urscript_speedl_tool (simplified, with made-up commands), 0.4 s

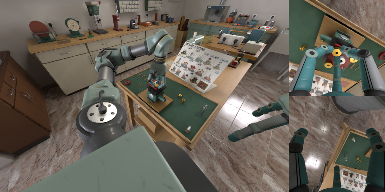R 308 246 101, 0 100 0, -52 0 85, 142, tips 0 -82 147, 71 41 147, -71 41 147. L 76 366 464, 0 100 0, -99 0 -16, 18, tips 0 17 146, 14 -9 147, -15 -8 146. Base. Head 59 45. Camera 538, 0 70 71, 100 0 0

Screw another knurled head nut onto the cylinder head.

right: speedl(in_tool([0.000, 0.000, 0.000, 0.00, 0.00, 0.00]), a=5)
right: rq_move(0)
right: set_thumb([0.000, 0.000, 0.000])
right: set_index([0.000, 0.000, 0.000])
right: set_middle([0.000, 0.000, 0.000])
left: speedl(in_tool([-0.001, 0.000, 0.000, 0.00, -0.01, 2.03]), a=5)
left: rq_move(250)
left: set_thumb([0.000, 0.000, 0.000])
left: set_index([-0.001, 0.002, -0.003])
left: set_middle([0.002, 0.001, -0.002])
set_base([0.000, 0.000, 0.000])
set_head([0.00, 0.00])
